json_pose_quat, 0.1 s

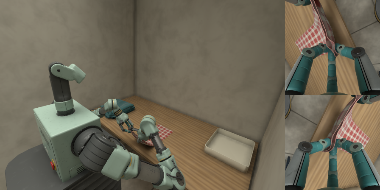R 428 -67 932, 31 45 -84, 94 -1 34, 1, tips 0 -11 146, 6 4 145, -5 4 144. L 433 59 932, 30 -46 -84, -94 1 -34, 2, tips 0 10 146, 7 -5 146, -6 -5 144. Base. Camera -120 -569 1531, 68 64 -36, 69 -73 2
{"right": {"position": [0.428, -0.067, 0.932], "rotation": [0.041, -0.652, -0.702, -0.282], "gripper": 0.001, "thumb": [0.000, -0.011, 0.146], "index": [0.006, 0.004, 0.145], "middle": [-0.005, 0.004, 0.144]}, "left": {"position": [0.433, 0.059, 0.932], "rotation": [0.045, 0.646, -0.708, 0.282], "gripper": 0.002, "thumb": [0.000, 0.010, 0.146], "index": [0.007, -0.005, 0.146], "middle": [-0.006, -0.005, 0.144]}, "base": [0.000, 0.000, 0.000]}

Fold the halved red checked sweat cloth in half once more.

{"right": {"position": [0.427, -0.068, 0.940], "rotation": [0.053, -0.658, -0.702, -0.268], "gripper": 0.000, "thumb": [0.000, -0.003, 0.141], "index": [-0.002, -0.002, 0.140], "middle": [0.003, -0.002, 0.139]}, "left": {"position": [0.431, 0.058, 0.940], "rotation": [0.053, 0.650, -0.708, 0.272], "gripper": 0.000, "thumb": [0.000, 0.001, 0.142], "index": [-0.003, 0.002, 0.139], "middle": [0.001, 0.000, 0.140]}}
